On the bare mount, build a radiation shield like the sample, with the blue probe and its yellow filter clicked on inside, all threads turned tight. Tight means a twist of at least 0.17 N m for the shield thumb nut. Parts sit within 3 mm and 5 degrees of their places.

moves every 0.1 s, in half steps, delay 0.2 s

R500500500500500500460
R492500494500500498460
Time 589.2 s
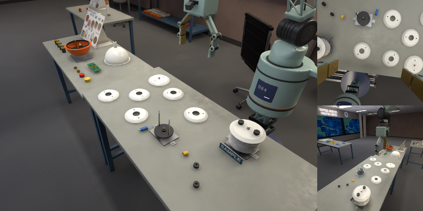C538 R542595477500600500442500581176e629437508

R478500484502502498460
R454502468504502494460
R432502452506502490460
R414502442506504488460
R410502436506504490460
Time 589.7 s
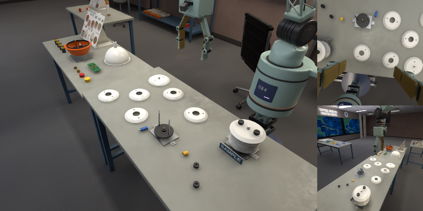C538 R531594469506600503443501582120e620441503

R410500436506504490460
R408502436506504490460
R408504438506504492460
R410504438506504492466
R410504438504504492500
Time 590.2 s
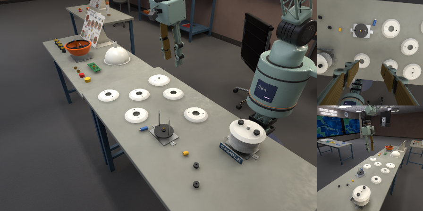C538 R508594453517598509447501585048e594459489

R412510440504504490500
R422524446506504490500
R434546452506504490500
R446564460506506490500
R456580470506506490500
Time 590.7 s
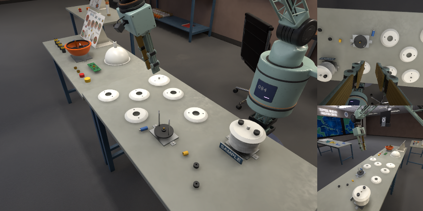C538 R489599440527595513450502586036e570485476

R466592476508504488500
R474594482508504488500
R480592486506504490500
R486588492504504492500
R490590494504504492500
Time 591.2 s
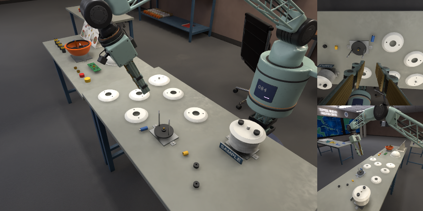C538 R480623434539590519454501589036e552514467

R492592494506504490500
R494592494506504490500
R494592496506504492500
R498588498504504492500
R498582498504504492500
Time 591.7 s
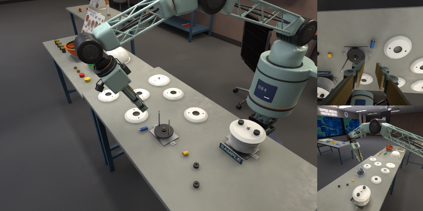C538 R478646433547586522457500590036e543540463

R500574500504502492500
R500560500504502494500
R500544500
R500524500
R500506500500500500500
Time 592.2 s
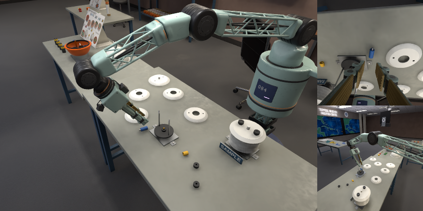C538 R478661433552582523459500591036e538561461

hold
hold
R500510500
R500526500
R500544500
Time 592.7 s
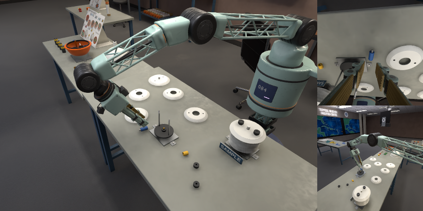C538 R478663433552582523459500591036e537562461

R498550500
R498544498
R500530500
R500512500
hold
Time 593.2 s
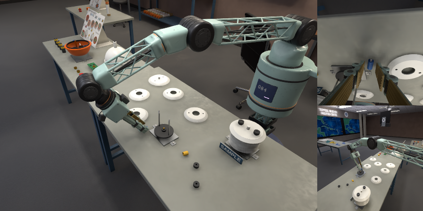C538 R478673433553582524459500591036e536571460

hold
R500502500500500500490
R500502500500500500490
R500502500500500500490
R500500500500500500474
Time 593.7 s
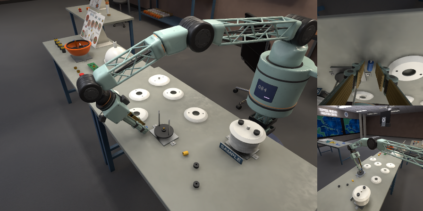C538 R478673433552582523459500591026e536570460

hold
hold
hold
hold
hold
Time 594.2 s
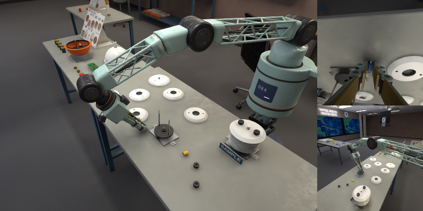C538 R478673433552582523459500591016e536570460

hold
R500484500
R500466500498502504500
R500454498494502512500
R500454498490502518500
R498454500488502520500
R498452500486504522500
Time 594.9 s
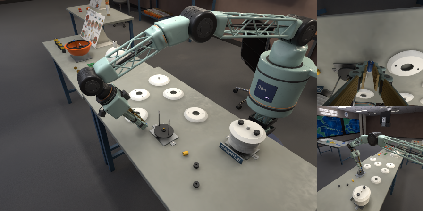C538 R478665432546587519460501592016e539554462

R500450498484504524500
R504448498484504528500
R504446498484506530500
R506446498484506530500
R508448498484506532500
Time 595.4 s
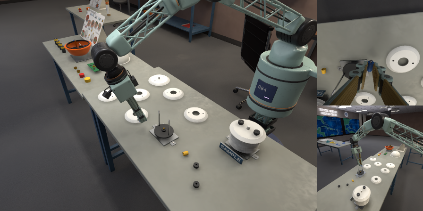C538 R479652432526597506464504593016e550517468

R512448498484506534500
R514448498484506534500
R518452496484504534500
R524458496484504532500
R530462494484504534500
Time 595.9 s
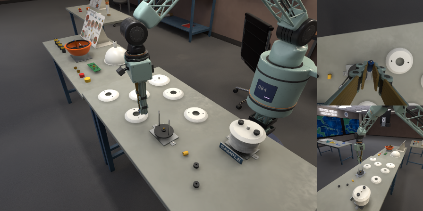C538 R482641432498600492466507594016e569485477

R538466492486504534500
R546474492486504534500
R556486490488504532500
R562498490488502530500
R560510488490500530500
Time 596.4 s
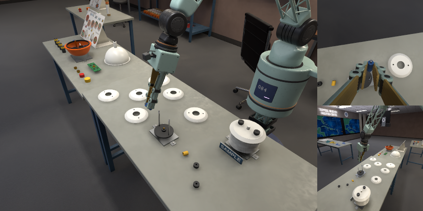C538 R493634430467592480468509594016e589465481

R550520492492500530500
R542532492492500528500
R534542496494502528500
R526550496494500528500
R518556496494500530500
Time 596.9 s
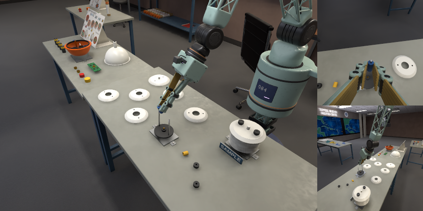C538 R506640428444578474466507594016e593465474

R512564496496500530500
R508566498496502530500
R504556500498502526500
R502542500498500520500
R500524500
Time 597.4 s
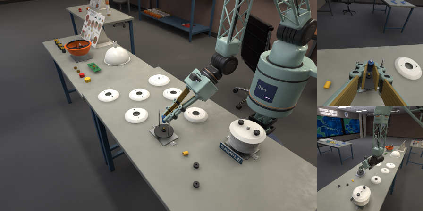C538 R509655427426561471465502594016e580485457

R498510498500500504500
hold
R500500500
hold
R500508500
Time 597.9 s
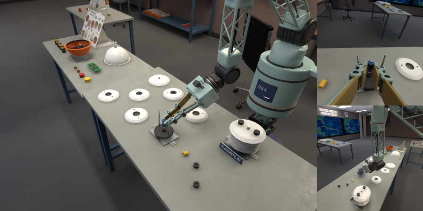C538 R509658427423557471465500594016e577491453

R500518500
R498524500
R500522500
R500518500
R500516500
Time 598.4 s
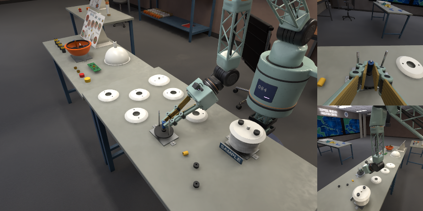C538 R509662427423557471465500594016e574495452

R500518500
R500522500500500498500
R500524500
R500520500
hold
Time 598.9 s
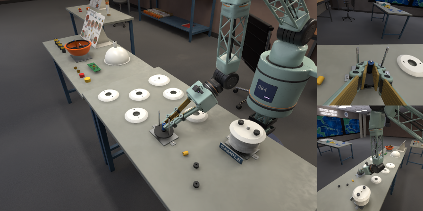C538 R509664427422555471465500594016e572499450

R500520500
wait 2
R500514500
R500508500
R500502500
R500498500
hold
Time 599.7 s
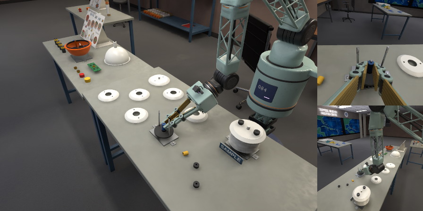C538 R509664427423556471465500594016e573498450

R500498500
hold
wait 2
R502498500500500500511
hold
hold
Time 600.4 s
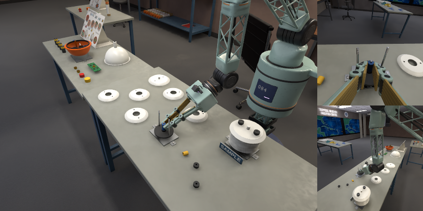C538 R509664427423557471465500594016e573497451

hold
R498498500
R500484500
R500464500
R502432500
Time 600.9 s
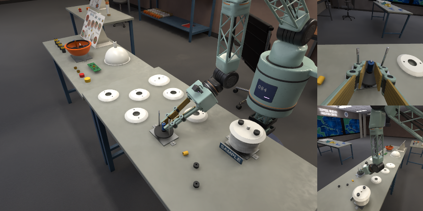C538 R509662427423557471465500594028e574496452

R500408498
R502392498
R504390494
R506392490500500498500
R512394482502500496509
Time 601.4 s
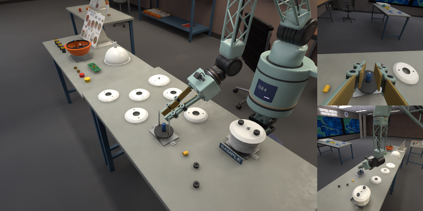C538 R509639427423557471465500594028e589474461

R518404466502502494500
R532420448504502492500
R542454428504502488500
R552486414506500486500
R554512410506500484500
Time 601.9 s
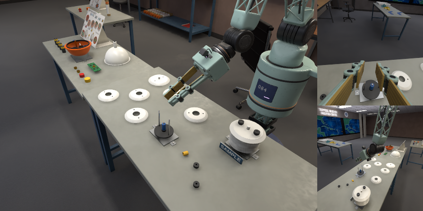C538 R516618416427563473466500594037e612455468

R550528416506500482500
R538554438506500480500
R524580460506500480500
R512594478504500482500
R506592488504500484500
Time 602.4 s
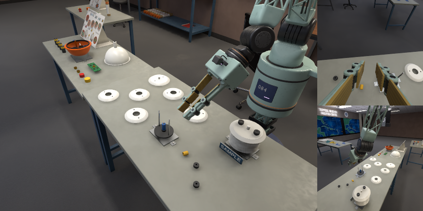C538 R527625398436574478467499594037e617460455

R504590494504500486500
R504588496504500486500
R504586498504500486500
R502580498504498486500
R500566500502498488500
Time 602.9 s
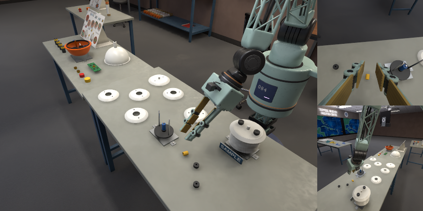C538 R529652395447583483468499595037e606473444

R500548502500500492500
R500524500500500496500
hold
hold
hold
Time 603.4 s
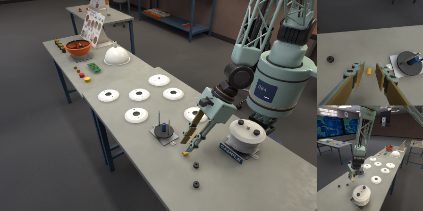C538 R528663395452586484468500595037e600480441

R500512500
R500524500
R500542500
R500550502500498500500
R500542500
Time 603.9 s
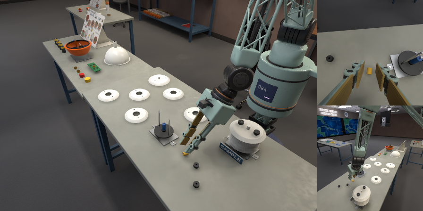C538 R529667395453587484468500595037e598483439

R500528500
R502510500
hold
hold
R500502500500500500464
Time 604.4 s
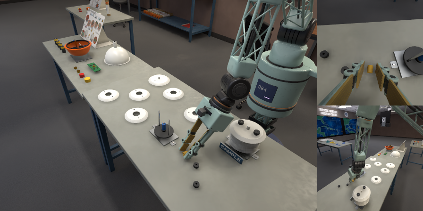C538 R529673395453587483467500594037e595488436

hold
hold
hold
R498500500
hold
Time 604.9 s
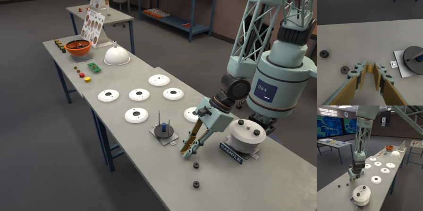C538 R529674395453587483467500594017e595488436

hold
hold
R500482500498502500500
R500464500496506498500
R502452500490516492500
R500452500486524486500
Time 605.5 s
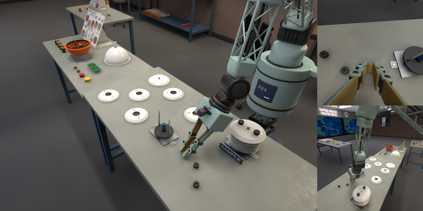C538 R528671395452586483468501595017e596486438

R500454502482528482500
R498452502482528480500
R496456502480528480500
R498458502480528480500
R496460504480528482500
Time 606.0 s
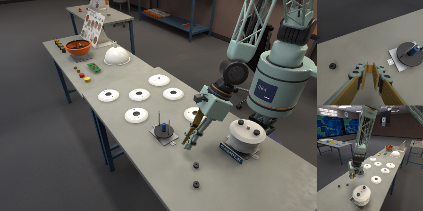C538 R529658396461590480494519598017e599475448

R496460506480528482500
R496464508480528480500
R494464508478526480500
R492466508478526480500
R494470510478526480500
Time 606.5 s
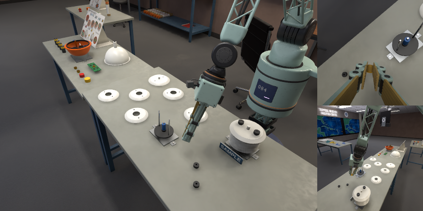C538 R528648397470591472523535591017e599469458

R488466508478526482500
R494474516478526482500
R492476514478526480500
R488476514476526482500
R490480518478524480500
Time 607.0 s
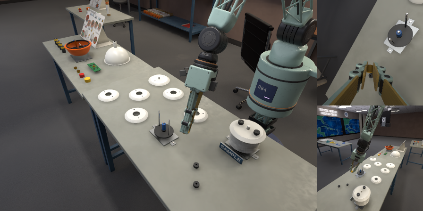C538 R526641400476589462548545576017e597465468

R488480518476526482500
R486482520476526482500
R484486522476526482500
R484488526478526482500
R484490528478526484500
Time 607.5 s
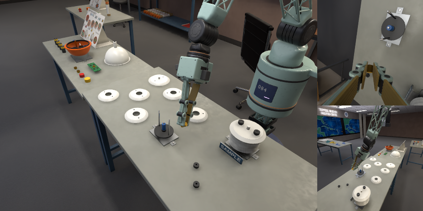C538 R522635405480583448573548549017e593463478

R482494530478528484500
R480496532478528484500
R480500532478528484500
R478500532478528484500
R478504532478528484500
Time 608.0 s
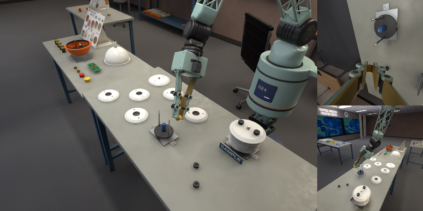C538 R518634412477576439587543522017e587465486

R480508532478528484500
R482510530478528486500
R482510528478528486500
R484514526478530486500
R484518524480530488500
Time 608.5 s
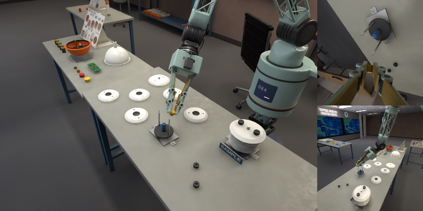C538 R513635420471567431594532491017e579470493

R484522522480530488500
R486524520478530488500
R488532518478530488500
R490536516480532490500
R492542512482532490500
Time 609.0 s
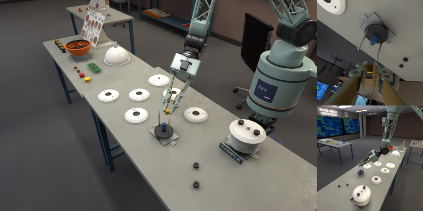C538 R509641427458556429590514458017e569478494

R494546508482530490500
R496542504486524494500
R498530502492518496500
R502516500496510498500
hold
